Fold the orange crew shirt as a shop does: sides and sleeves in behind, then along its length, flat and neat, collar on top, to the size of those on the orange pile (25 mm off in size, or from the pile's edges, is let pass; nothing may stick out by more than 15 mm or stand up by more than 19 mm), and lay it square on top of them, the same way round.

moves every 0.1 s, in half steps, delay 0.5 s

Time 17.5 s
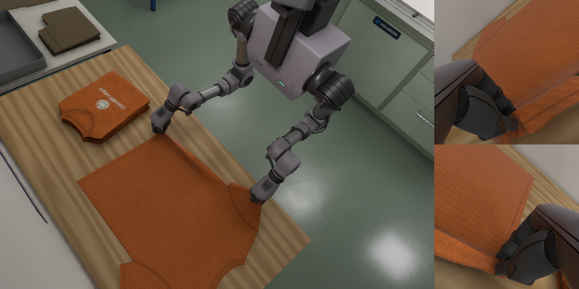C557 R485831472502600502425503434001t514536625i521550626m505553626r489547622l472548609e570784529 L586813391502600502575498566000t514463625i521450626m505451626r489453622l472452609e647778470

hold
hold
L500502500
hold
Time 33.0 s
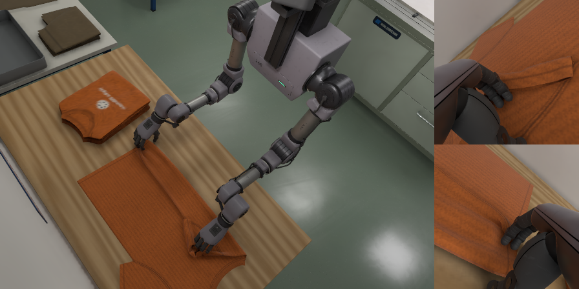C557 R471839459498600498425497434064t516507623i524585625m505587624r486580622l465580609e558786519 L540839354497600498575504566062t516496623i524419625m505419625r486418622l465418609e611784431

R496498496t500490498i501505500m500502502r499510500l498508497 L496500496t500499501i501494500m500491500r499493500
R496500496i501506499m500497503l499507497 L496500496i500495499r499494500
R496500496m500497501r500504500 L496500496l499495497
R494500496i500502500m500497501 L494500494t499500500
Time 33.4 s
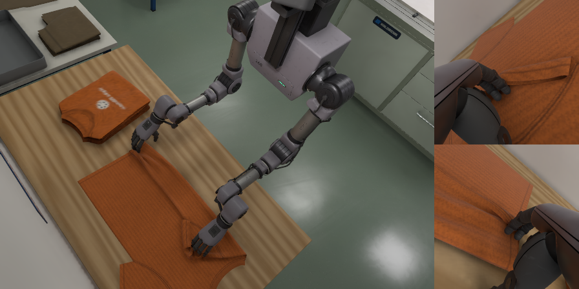C557 R470839458498600498425497434089t515499625i525600624m505607622r485594622l463590608e556786519 L539839353497600498575504566094t516513621i525404625m505405625r485404622l462408608e610783430

R494502496m500498501 L494500496t499499500r500499500
R496500496 L496500496l499496498
R496500496 L496500496
R496500494 L496500496
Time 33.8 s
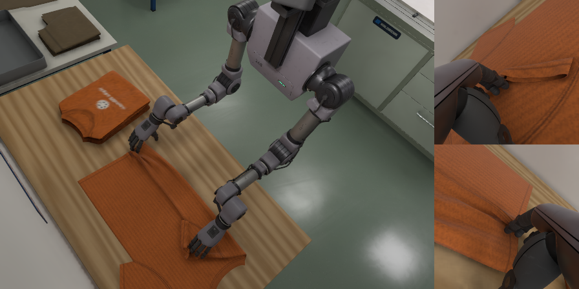C557 R469839457498600498425497434096t515489623i526604625m505610624r484605622l461600604e556786518 L538839352497600498575504566096t516513623i526396625m505395625r484396622l461403606e610783429

R494500494 L494500494t500499500
R494502496 L494500494
R494502496 L494500496t500498500
R496502496 L496500496
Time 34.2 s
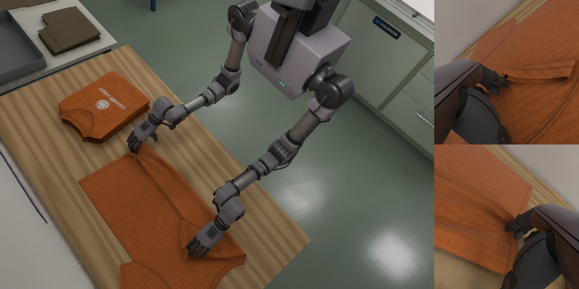C557 R468839456498600498425497434096t515488623i526606624m505606626r484607622l461601604e555786517 L537839351497600498575504566096t515513623i526394624m505394625r484393622l461400604e608783428

R496500496 L496500496t501498500
R496500496 L496500496t501498501
R494502496 L494500496t501497501
R494500496 L494500496
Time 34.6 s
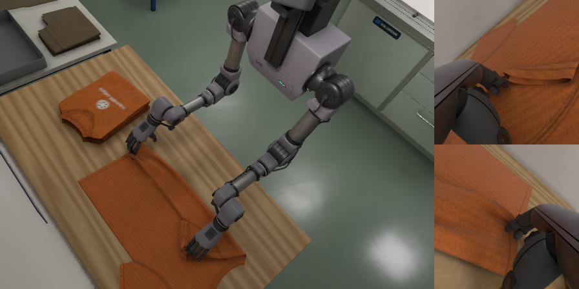C557 R467839455498600498425497434096t515488623i526606624m505606626r484607622l461601604e553786516 L536839350497600498575504566096t515512622i526394624m505394625r484393622l460398603e607782427

R494500496m500501499 L494500496
R496502496 L496500496t500499500
R496502496 L496500496
R496500496m500501500 L496500496
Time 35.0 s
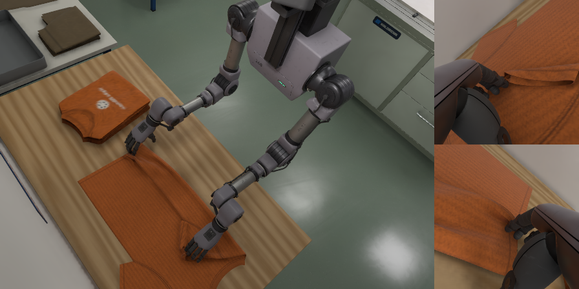C557 R466839454498600498425497434096t515488623i526606624m505606626r484607622l461601604e552785515 L535839349497600498575504566096t515510623i526394624m505394625r484393622l460398603e606782426

R496500496
L498500498
hold
hold
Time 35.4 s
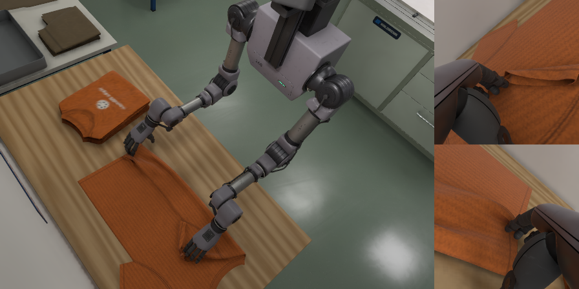C557 R465839454498600498425497434096t515488623i526606624m505606625r484607622l461601604e551785514 L534839348497600498575504566096t516508623i526394624m505394625r484393622l460398603e605781425

hold
hold
hold
hold
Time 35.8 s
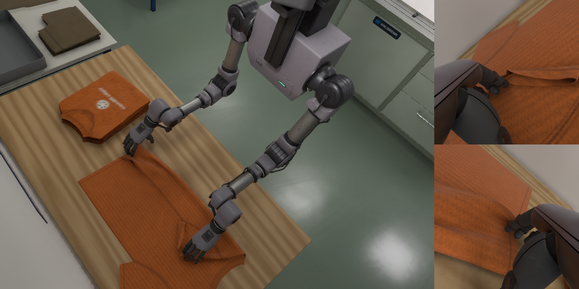C557 R464839453498600498425497434096t515488623i526606624m505606625r484607622l461601604e551785514 L533839348497600498575504566096t516508623i526394624m505394625r484393622l460398603e605781425

Rm500501501
hold
hold
hold
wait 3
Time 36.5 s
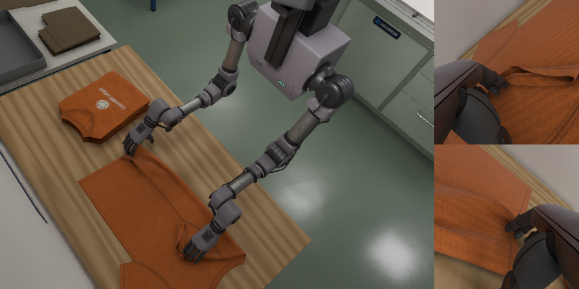C557 R465839453498600498425497434096t515488623i526606624m505607625r484607622l461601604e551785514 L533839347497600498575504566096t516508623i526394624m505394625r484393622l460398603e605781425

hold
Rm500500499
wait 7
Lt499499500
hold
Rm500500501
hold
hold
hold
Lt501500500
hold
hold
hold
hold
hold
Lt500501501
Rm500500499 Lt500503500
Lt499504500
hold
Lt499503499
hold
hold
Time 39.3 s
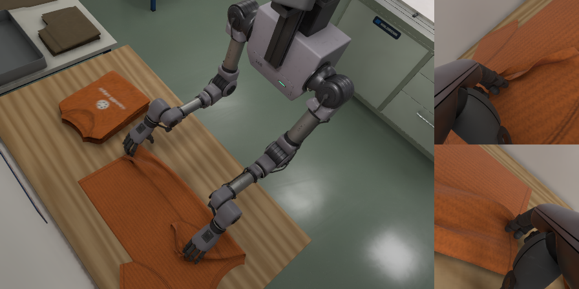C557 R464839453498600498425497434096t515488623i526606624m505606626r484607622l461601604e551785514 L533839347497600498575504566096t516509623i526394624m505394625r484393622l460398603e605781425

hold
Rm500500501 Lt500499500
hold
hold
Rm500499500
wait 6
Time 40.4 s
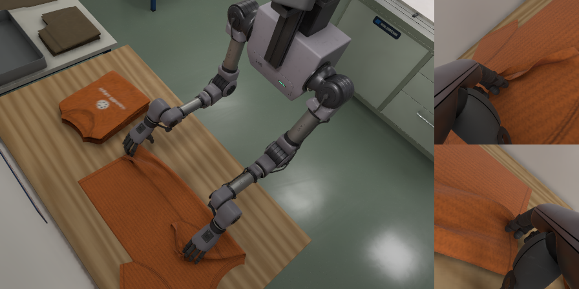C557 R464839453498600498425497434096t515488623i526606624m505606626r484607622l461601604e551785514 L533839347497600498575504566096t515512622i526394624m505394625r484393622l460398603e605781425

hold
hold
Rm500500501
hold
hold
hold
hold
Rm500500499
hold
hold
hold
hold
hold
hold
hold
hold
hold
hold
Rm500500501
hold
hold
hold
hold
hold
hold
hold
hold
Rm500500499
hold
hold
hold
hold
hold
hold
Rm500500501
hold
hold
hold
hold
hold
hold
hold
hold
hold
hold
hold
hold
hold
hold
hold
Rm500500499
hold
hold
hold
hold
hold
Rm500499501
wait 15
Rm500500501
hold
hold
hold
Rm500500499
hold
hold
R500500502504500498500
R502498502506500496500
R504498504504500496500
R508500506
R510502510
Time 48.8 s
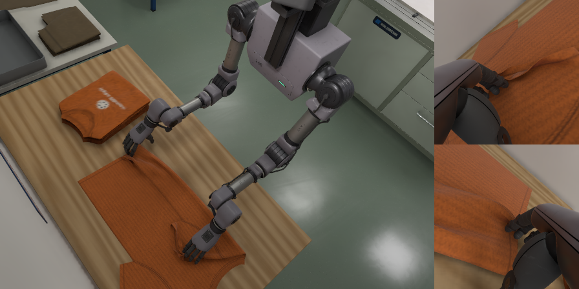C557 R464839453498600498425497434096t515488623i526606624m505606625r484607622l461601604e551785514 L533839347497600498575504566096t515512622i526394624m505394625r484393622l460398603e605781425

R512502510
R514502512
R514502514
R514502514m500499501
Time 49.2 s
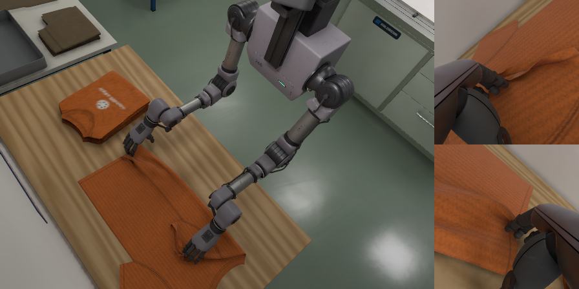C557 R465839453499600500425500434096t515488623i526606624m505607625r484607622l461601604e550785513 L533839347497600497575504566096t515512622i526394624m505394625r484393622l460398603e605781425

R516500514
R516500514m500498501
R516502514
R516502514
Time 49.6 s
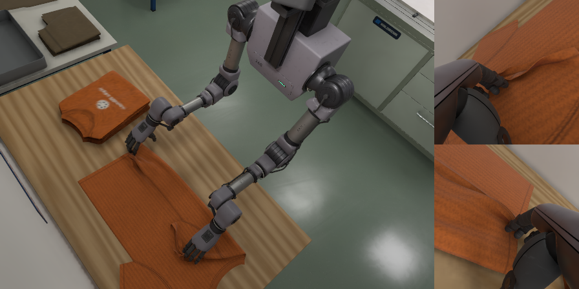C557 R468839456500600500425500434096t515488623i526606624m505607625r484607622l461601604e554786516 L533839347497600498575504566096t515512622i526394624m505394625r484393622l460398603e605781425

R514502512m500498500
R514502512m500497500
R512502512
R510502510
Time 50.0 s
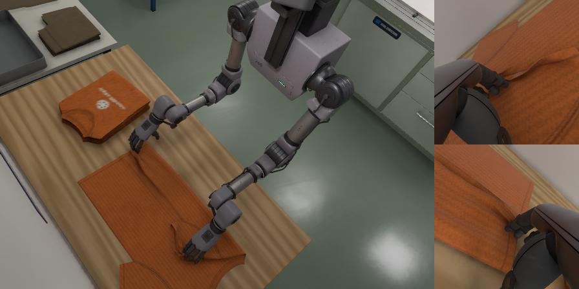C557 R471839459500600500425500434096t515488623i526606624m505607625r484607622l461601604e556786518 L533839347497600498575504566096t515512622i526394624m505394625r484393622l460398603e605781425

R510500508
hold
R502502502
hold
